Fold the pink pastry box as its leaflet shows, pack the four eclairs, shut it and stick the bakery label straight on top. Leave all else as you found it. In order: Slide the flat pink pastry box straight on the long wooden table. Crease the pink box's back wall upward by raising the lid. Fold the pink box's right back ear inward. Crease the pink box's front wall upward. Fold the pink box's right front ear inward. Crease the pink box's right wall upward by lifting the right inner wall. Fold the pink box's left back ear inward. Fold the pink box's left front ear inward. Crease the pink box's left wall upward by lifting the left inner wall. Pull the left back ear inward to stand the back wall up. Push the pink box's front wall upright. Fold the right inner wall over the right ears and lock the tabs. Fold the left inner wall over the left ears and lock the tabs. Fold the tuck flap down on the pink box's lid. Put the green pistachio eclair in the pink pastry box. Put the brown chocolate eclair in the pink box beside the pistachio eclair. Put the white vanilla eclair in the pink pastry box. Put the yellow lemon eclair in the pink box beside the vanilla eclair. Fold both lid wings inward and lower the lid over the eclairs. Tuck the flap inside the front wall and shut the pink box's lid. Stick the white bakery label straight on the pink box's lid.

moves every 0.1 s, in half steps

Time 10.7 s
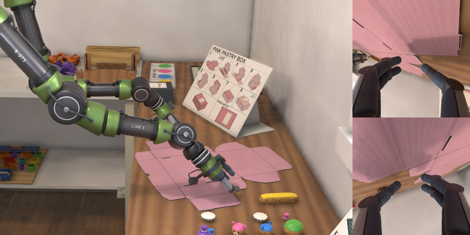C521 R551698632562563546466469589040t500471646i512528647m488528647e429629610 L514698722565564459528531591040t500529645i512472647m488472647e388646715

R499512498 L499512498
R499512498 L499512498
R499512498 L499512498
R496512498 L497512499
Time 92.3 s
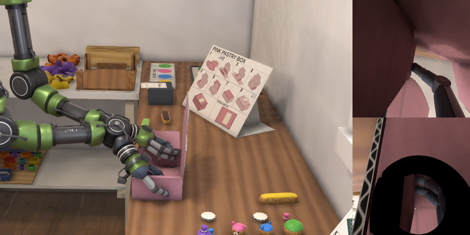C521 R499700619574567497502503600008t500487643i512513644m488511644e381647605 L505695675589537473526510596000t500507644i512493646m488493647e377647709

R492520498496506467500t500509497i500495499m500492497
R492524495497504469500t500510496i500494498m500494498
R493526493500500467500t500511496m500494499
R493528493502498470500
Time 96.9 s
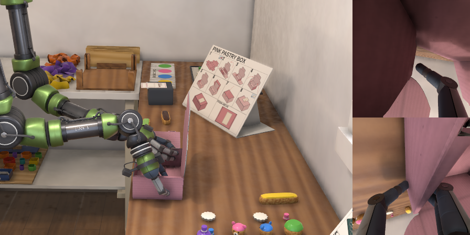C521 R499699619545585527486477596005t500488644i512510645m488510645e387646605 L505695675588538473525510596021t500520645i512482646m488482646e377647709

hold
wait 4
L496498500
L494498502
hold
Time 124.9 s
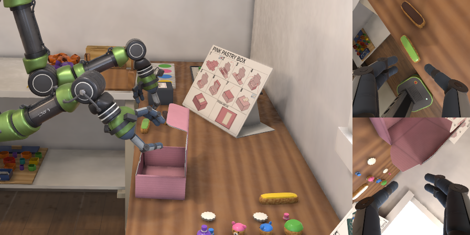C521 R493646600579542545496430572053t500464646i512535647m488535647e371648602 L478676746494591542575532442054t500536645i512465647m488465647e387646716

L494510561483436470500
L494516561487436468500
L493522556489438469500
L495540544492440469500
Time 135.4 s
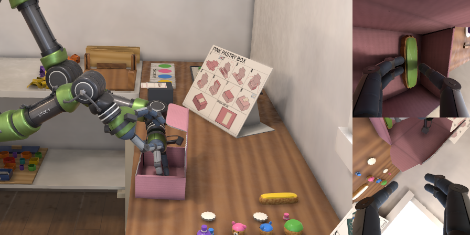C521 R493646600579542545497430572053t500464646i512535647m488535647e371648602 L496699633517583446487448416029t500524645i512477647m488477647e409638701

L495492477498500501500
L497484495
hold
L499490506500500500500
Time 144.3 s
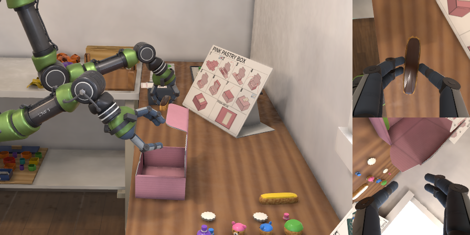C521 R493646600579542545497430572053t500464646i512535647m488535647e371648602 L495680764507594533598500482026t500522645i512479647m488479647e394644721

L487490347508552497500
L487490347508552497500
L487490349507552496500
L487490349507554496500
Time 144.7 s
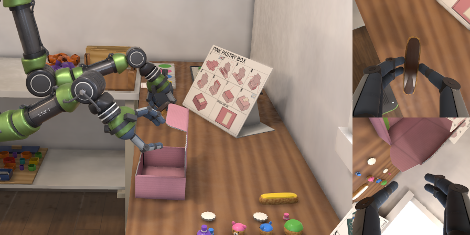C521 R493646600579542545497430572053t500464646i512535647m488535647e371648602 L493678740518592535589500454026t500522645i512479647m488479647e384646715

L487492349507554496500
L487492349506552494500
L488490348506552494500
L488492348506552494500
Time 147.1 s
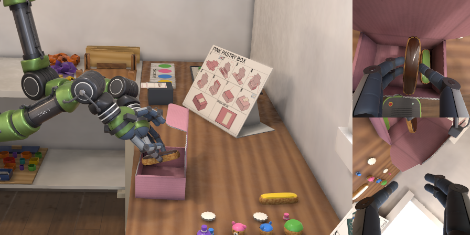C521 R493646600579542545497430572053t500464646i512535647m488535647e371648602 L494682641554584498496500400026t500522645i512479647m488479647e389645702

L516552499500494522500
L516570499500496533500
L514580500500500540500
L510578501501500539500
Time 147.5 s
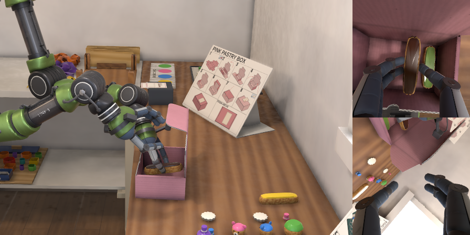C521 R493646600579542545497430572053t500464646i512535647m488535647e371648602 L496692641541591499499500400026t500522645i512479647m488479647e397643698

L506562501501500528500
L498544501t500497500i500503499m500503499
L497524502t500499500i500501500m500501500
Lt500501500i500499500m500499500
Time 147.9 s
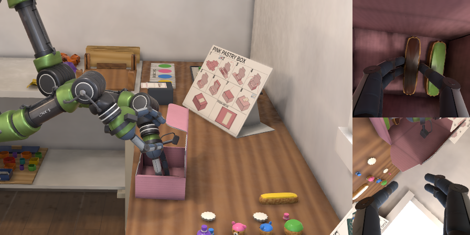C521 R493646600579542545497430572053t500464646i512535647m488535647e371648602 L497701641529596500499501400026t500522645i512479647m488479647e403640696

Lt500502500i500498500m500497500
Lt500503500i500496500m500496500
hold
Lt500502500
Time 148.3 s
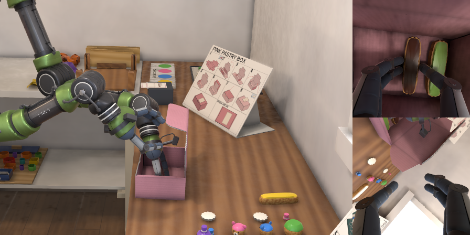C521 R493646600579542545497430572053t500464646i512535647m488535647e371648602 L497702641529596500499500400032t500525645i512476647m488475647e403640696

hold
L498498501497500499500
L498496501492502498500
L497492502485506498500i500499500
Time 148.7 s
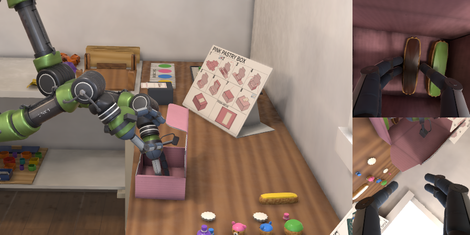C521 R493646600579542545497430572053t500464646i512535647m488535647e371648602 L497702641530596499499499400034t500526645i512475647m488474647e403640697

L496490505479508497500
L496490505475508497500t500502500i500498500m500498500
L496492505475508497500
L498492504474508500500
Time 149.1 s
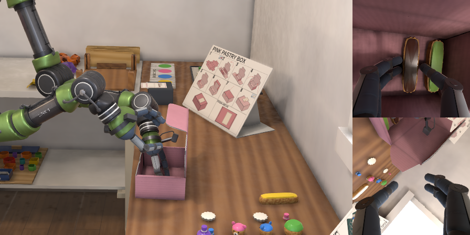C521 R493646600579542545497430572053t500464646i512535647m488535647e371648602 L496700641530594486494487401037t500527645i512473647m488473647e401641700

L497494502475510502500
L498494504476510503500t500502500i500498500m500499500
L498496504474510505500m500499500
L499494506475508506500
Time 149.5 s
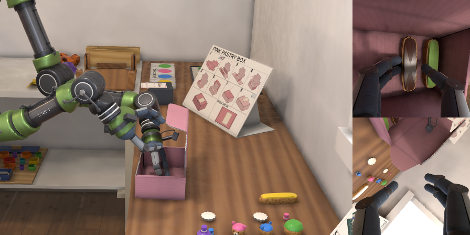C521 R493646600579542545497430572053t500464646i512535647m488535647e371648602 L496699641528592472489474404040t500529645i512472647m488472647e401642702

L499494506474508507500
L498494504475508509500t500503500i500498500m500497500
L498492494469508511500
L499492484464508514500t500502500
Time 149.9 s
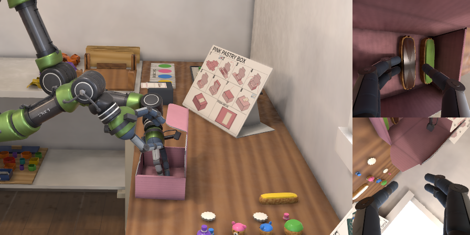C521 R493646600579542545497430572053t500464646i512535647m488535647e371648602 L496699641522588457487459410044t500531645i512470647m488470647e404641703

L498494475470506512500
L499494472
L497488481
L497484495
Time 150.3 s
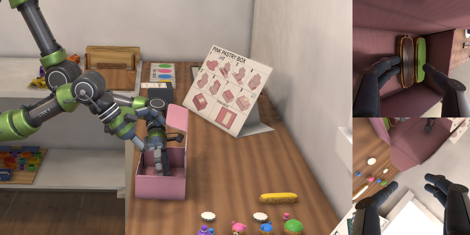C521 R493646600579542545497430572053t500464646i512535647m488535647e371648602 L496698637516582446487447416045t500532645i512470647m488469647e408639703

L498484504
hold
hold
hold
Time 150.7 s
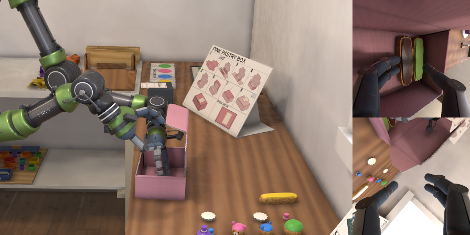C521 R493646600579542545497430572053t500464646i512535647m488535647e371648602 L496696637516582446487447416045t500532645i512470647m488469647e407639703

hold
hold
R496504486514520496500t500498500i500502500m500502500 L494490502511498488500
R496508472527538494500 L491482501521498477500
R493512459540554491500 L487476501530496469500
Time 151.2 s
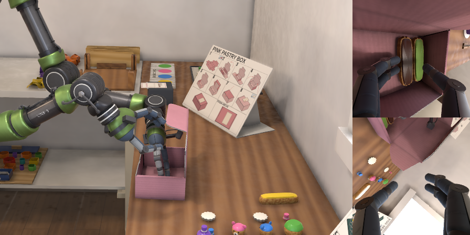C521 R493646598583538540501426568055t500463646i512536647m488536647e369647603 L496695637520584449485452414045t500532645i512470647m488469647e405640703

R493512455543558489500 L483466504532496465500t500504500i500496500m500496500
R491514453543560489500 L466442510527498468500i500495500
R494514454543560489500 L449418521519502471500
R496514453543560489500 L447416532518508462500
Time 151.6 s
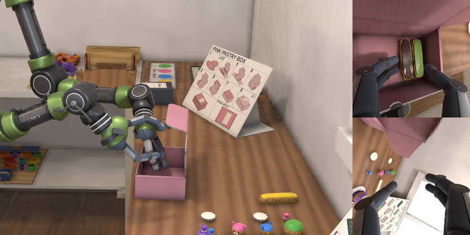C521 R492648590595526519515412545056t500463646i512537647m488536647e362647604 L492688639536586463479469407052t500535645i512466647m488466647e394644704

R497514454542562487500 L458432541524514452500
R495514456542562487500 L473450551529518441500
R495512456544562486500 L485462557532520439500
R496512453544560486500 L491468563534522438500
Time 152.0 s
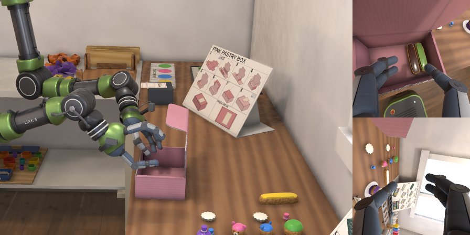C521 R492650582598518491519403518056t500463646i512537647m488536647e359646604 L487678646557577471465490407053t500536645i512465647m488465647e381647708

R496512453544560486500 L494470565537522439500
R499512453544560486500 L497472566540524441500
R499512453542560485500 L497474566542524443500
R499512453542560485500 L498474568543524444500
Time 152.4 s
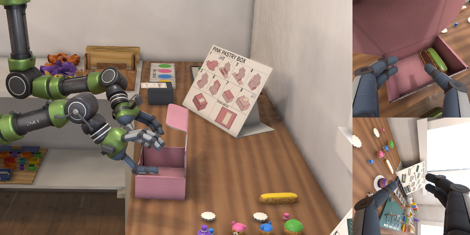C521 R492652574592516464513401488056t500463646i512537647m488536647e360647604 L487673657576560476455523413053t500536645i512465647m488465647e371648712

R499510453542560485500 L498474568545524445500
R499510453544560484500 L499472569548524448500
R499510453544560484500 L498472570550526449500
R500512452543560482500 L499472572552526452500
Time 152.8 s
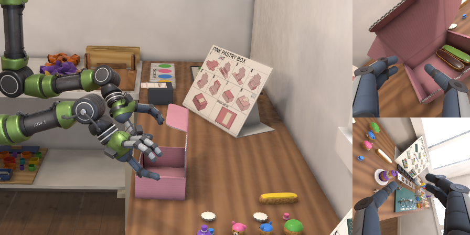C521 R492654566577520440496407464056t500463646i512537647m488536647e365647603 L488668668588541477456556430053t500536645i512465647m488465647e363647714

R500510452543560482500 L499470572554526454500
R499510451543560482500 L499472572556526457500
R499508451543560482500 L500470571557528459500
R501508450543560482500 L500470574559528462500
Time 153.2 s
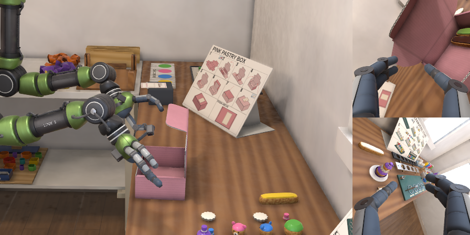C521 R492657557557530423472419448056t500463646i512537647m488536647e372648602 L488664679593526473465583457053t500536645i512465647m488465647e358647714

R501508450542560480500 L500468574561528466500
R501510450542560480500 L501468575562526470500
R500510448542560480500 L501468575563526472500
R501508450542560480500 L501468575565528475500
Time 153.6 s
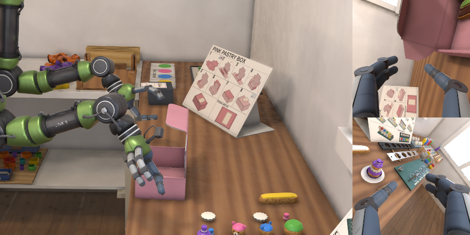C521 R491659549534544417446436445056t500463646i512537647m488536647e381647600 L489658691592519466477597492053t500536645i512465647m488465647e356647713

R500508448541560479500 L501466575567528478500
R500508448541560479500 L502466577567526483500
R499508446541560479500 L502464577570526486500
R500508448541558479500 L501464580570526491500
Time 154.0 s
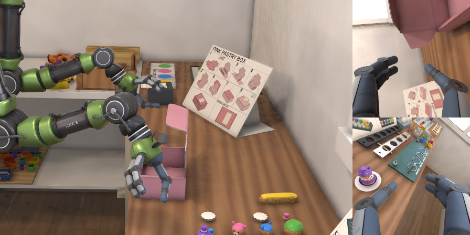C521 R491661541513560421423456454056t500463646i512537647m488536647e391646597 L489653703589523459490595531053t500536645i512465647m488465647e359647711

R499508446540558477500 L501462580571526495500
R499508446542558476500 L502460584567522500500
R499506446542560476500 L501460583560520502500
R499508446542558476500 L499470562542512502500
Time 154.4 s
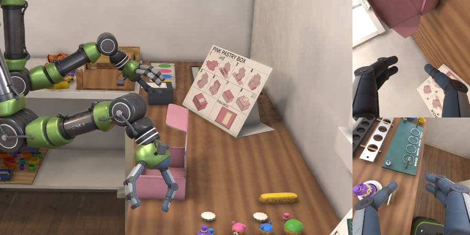C521 R491663532498576435406476474056t500463646i512537647m488536647e399643592 L490648716583536458498577564053t500536645i512465647m488465647e366647711

R498508444539558475500 L499482536523506502500
R497508443539558475500
R497508443538558474500
R495510437536556475500
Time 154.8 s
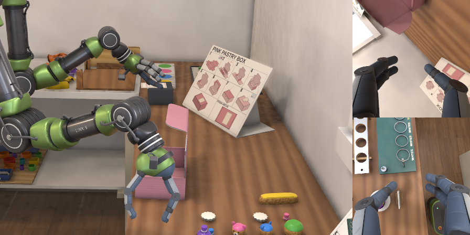C521 R491665524491589455400491502056t500463646i512537647m488536647e405641586 L490646721582541460499570571053t500536645i512465647m488465647e368648712

R497512436533550477500 L497500499500500500500
R496508450523536483500
R496504472513520491500 L498500501
hold
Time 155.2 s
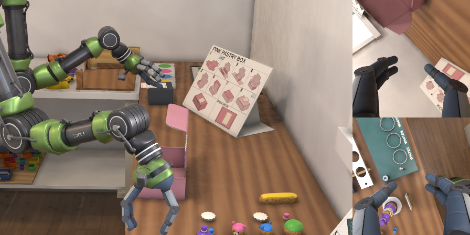C521 R491667516492595471403500524056t500463646i512537647m488536647e408638580 L490646720582541460499570571053t500536645i512465647m488465647e368648712

hold
hold
L497498502
hold
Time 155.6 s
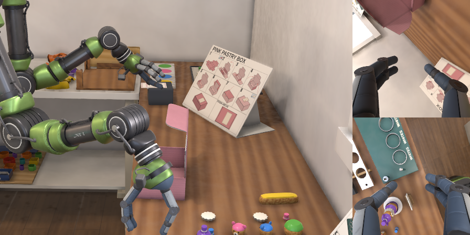C521 R490667515492596472403500525056t500463646i512537647m488536647e408638580 L490646721582541460499570571053t500536645i512465647m488465647e368648712

hold
R498498504
hold
hold
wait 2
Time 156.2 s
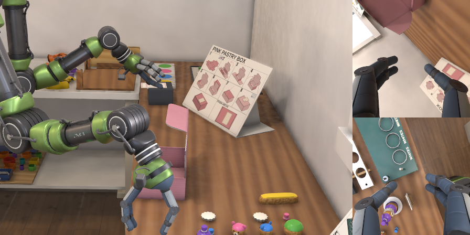C521 R490667516492596472403500525056t500463646i512537647m488536647e408638580 L490645721582541460499570571053t500536645i512465647m488465647e368648712

B501499501
B505494509
B514486525
B524476543
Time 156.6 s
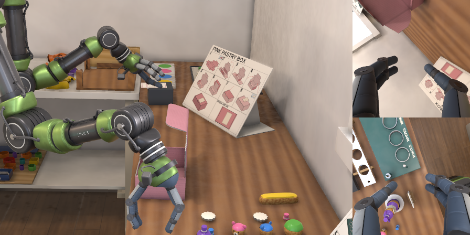C521 R496666518494596471403500522056t500463646i512537647m488536647e412638579 L489645723583541462497570571053t500536645i512465647m488465647e369648710

B533468557
B538463565
B540462567
B536465562
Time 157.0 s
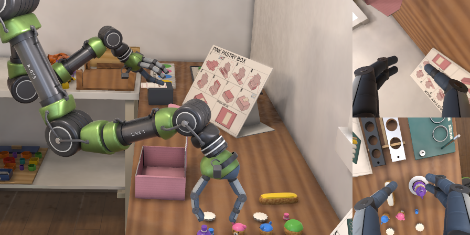C521 R535667532498596471400500505056t500463646i512537647m488536647e441638578 L492646732588542478485570570053t500536645i512465647m488465647e375648699

B530471552
B521480538
B511490520
hold
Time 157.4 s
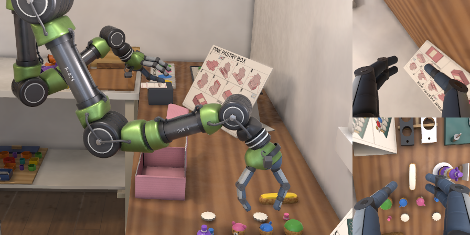C521 R559667545501596471400499493056t500463646i512537647m488536647e459638580 L493646739590542488476570567053t500536645i512465647m488465647e380648692

hold
hold
hold
hold
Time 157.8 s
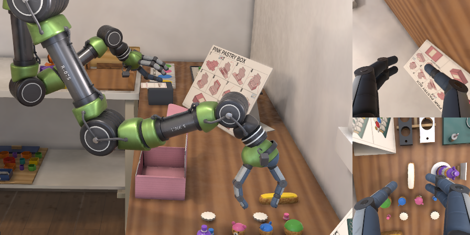C521 R557666545502596471400500493056t500463646i512537647m488536647e459638580 L491645739590541488477570567053t500536645i512465647m488465647e380648693

hold
hold
hold
hold
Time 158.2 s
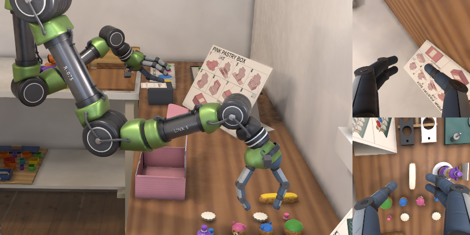C521 R558667545502596471400500493056t500463646i512537647m488536647e459638580 L492646739590542488477570568053t500536645i512465647m488465647e380648693

R496496500
hold
hold
hold
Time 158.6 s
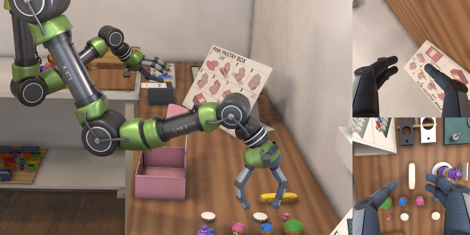C521 R558667545502596471400500493056t500463646i512537647m488536647e459638580 L492646739590541488477570567053t500536645i512465647m488465647e380648693

R498536501500502500500
R497574499500504500500
R497608499500506500500
R497612499
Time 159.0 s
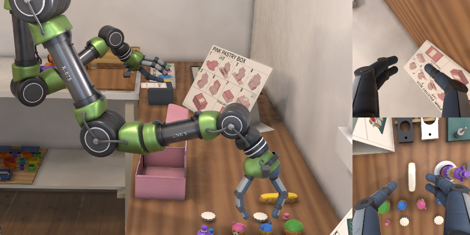C521 R558676545501596471400499495056t500463646i512537647m488536647e457639580 L492645739590541488477570567053t500536645i512465647m488465647e380648693

R498584501
R498546501
hold
hold
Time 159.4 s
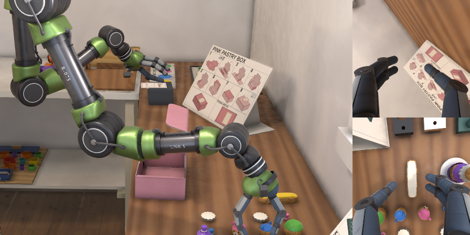C521 R558686545501596471400500496056t500463646i512537647m488536647e456639581 L492646739590541488477570567053t500536645i512465647m488465647e380648693

hold
hold
R497522499t500503499i500498500m500498500
R498546501500498500500t500506499i500496500m500496500
R497568502500496500500t500502500i500499500m500499500
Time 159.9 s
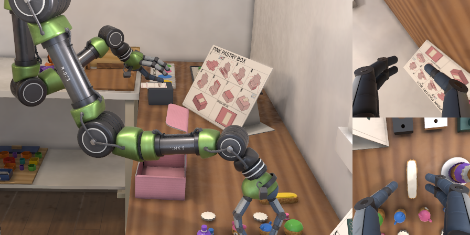C521 R558689545501596471400500496053t500465645i512535647m488535647e456640581 L492646739590541488477570567053t500536645i512465647m488465647e380648693

R497572502t500505500i500496500m500496500
R496568500502496499500t500501500i500498500m500499500
R496556500t500500501
R496536500t500499500
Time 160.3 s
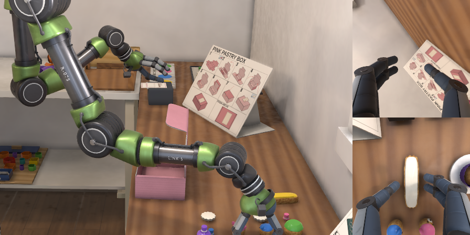C521 R558700545501596471400500494048t500468645i512533647m488533647e456640581 L492646739590541488477570567053t500536645i512465647m488465647e380648693

R498518501t500499500
hold
Rt500505500i500496500m500496500
R498498501i500495500m500495500
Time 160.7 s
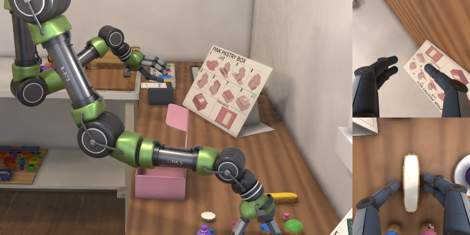C521 R558703545502596471400500493048t500467646i512532647m488533647e456640581 L492645739590541488477570567053t500536645i512465647m488465647e380648693

Rt500505500i500495500
Rt500505500i500495500m500495500
Rt500505500i500495500m500495500
Rt500505500i500495500m500495500
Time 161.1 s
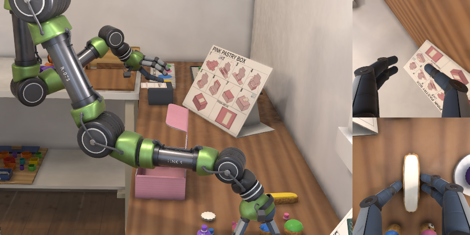C521 R558703545502596471400500493035t500474646i512526647m488527647e456640581 L492646739590541488477570567053t500536645i512465647m488465647e380648693

Rt500505500i500495500m500495500
Rt500502500i500495500m500495500
Rt500500499i500500499m500495500
Rt500501500i500498500m500499500
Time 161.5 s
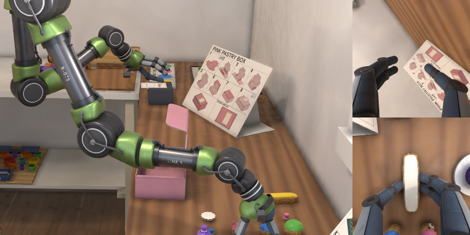C521 R558703545502596471400500493030t500476646i512524647m488523647e456640581 L492646739590541488477570567053t500536645i512465647m488465647e380648693

Rt500506498i500497499m500498499
Rt500508498i500495499m500498499
Rm500497499
Ri500495499
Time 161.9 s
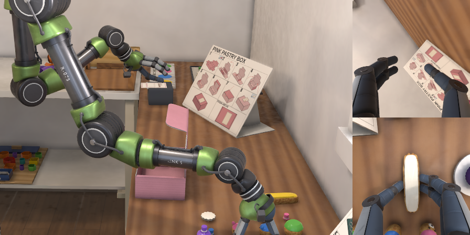C521 R558703545502596471400500493027t500478645i512523647m488522647e456640581 L492646739590541488477570567053t500536645i512465647m488465647e380648693

Rt500505499i500494498m500496499
hold
hold
R497484499
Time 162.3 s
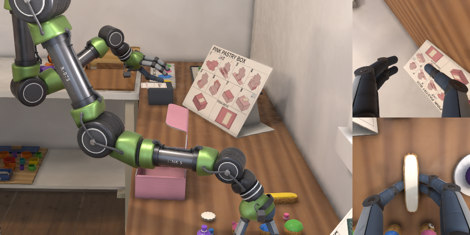C521 R558703545502596471400500493026t500479645i512522646m488522646e456640581 L492645739590541488477570567053t500536645i512465647m488465647e380648693

R498464501
R495424503497498499500
R488392510497496499500
R468378532496484500500
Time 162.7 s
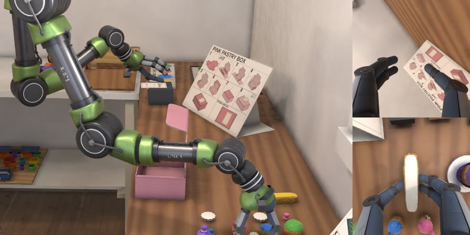C521 R558694546502596471400500493026t500479645i512522646m488522646e455640581 L492646739590541488477570567053t500536645i512465647m488465647e380648693

R447382558494470499500
R424402582493460500500
R409418596492456498500
R402430603492454498500
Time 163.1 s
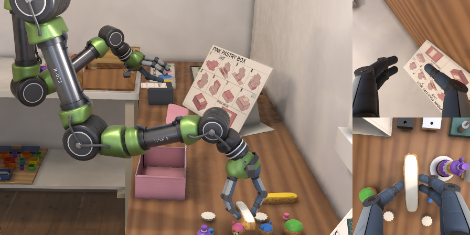C521 R548677556509594468403500475026t500479645i512522646m488522646e444644585 L492645739590541488477570567053t500536645i512465647m488465647e380648693

R399438602492454498500
R398440601493452497500
R396444600493452497500
R393450600493452497500
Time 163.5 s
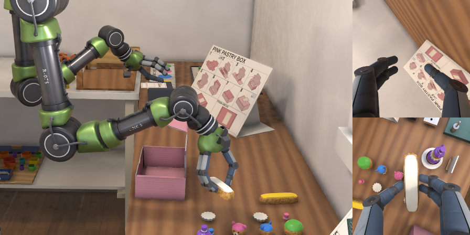C521 R533667572519593467413500451026t500479645i512522646m488522646e427647589 L492646739590541488477570567053t500536645i512465647m488465647e380648693

R389458597492454495500
R382470594492454495500
R378482595494454494500
R373494595494454494500
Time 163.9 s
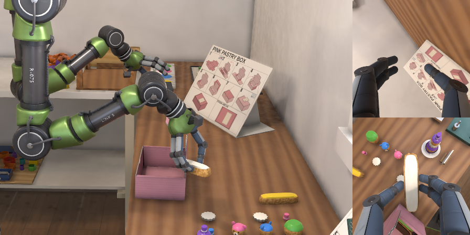C521 R515662588530590469428500431026t500479645i512522646m488522646e408647589 L492646739590541488477570567053t500536645i512465647m488465647e380648693

R373504598497452495500
R379512604497452495500
R391520612496452493500
R414528626497454492500
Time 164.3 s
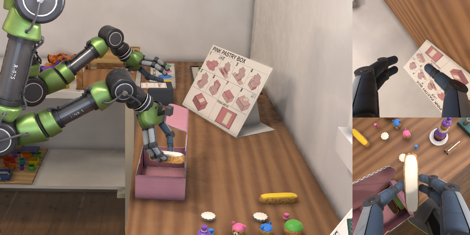C521 R497662605540588475448500414026t500479645i512522646m488522646e387641581 L492646739590541488477570567053t500536645i512465647m488465647e380648693

R440536636497454492500
R467542642497452492500
R490548647499452491500
R504552647500452493500
